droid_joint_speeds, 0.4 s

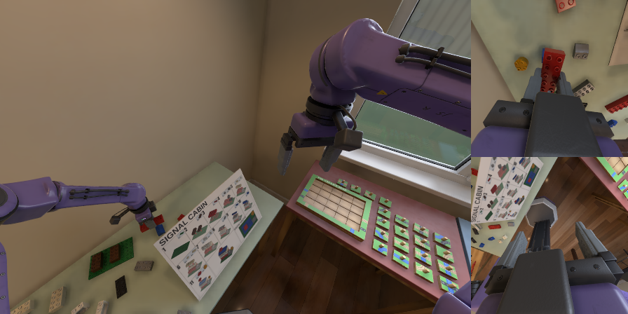R joints 152 50 65 110 -1 -127 101, 377 -197 518, 0 0 -100, 0 -100 0, 94. L joints 117 33 17 91 -42 -45 -28, 516 325 92, 0 0 -100, -90 -44 0, 30. Torso joints 825. Base. Camera 135 -12 770, 75 -8 -65, -11 -99 0

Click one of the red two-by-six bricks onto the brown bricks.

[0.00, 0.02, -0.01, 0.00, 0.00, -0.01, -0.01, 0.00, 0.01, -0.02, 0.00, 0.01, 0.00, 0.00, 0.02, 1.00, 0.000, 0.000, 0.000, 0.485]
